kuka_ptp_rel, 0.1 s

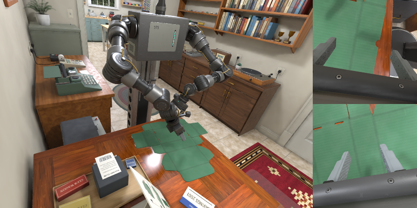R joints 73 23 -110 82 -31 0 62, 547 -61 79, 9 52 -85, 99 -12 3, 60. L joints 54 22 -90 107 -52 -26 59, 368 -5 78, -2 -50 -86, -99 11 -4, 110. Torso joints 829. Base. Camera 1027 -567 668, -72 47 -52, 48 87 13

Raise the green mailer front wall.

R: PTP_REL {A1 -1.31, A2 -0.79, A3 -0.41, A4 -2.09, A5 0.99, A6 0.47, A7 -1.05}
R: GRIP(34.7)
L: PTP_REL {A1 -1.18, A2 -0.41, A3 -1.36, A4 -3.36, A5 2.99, A6 0.69, A7 -3.56}
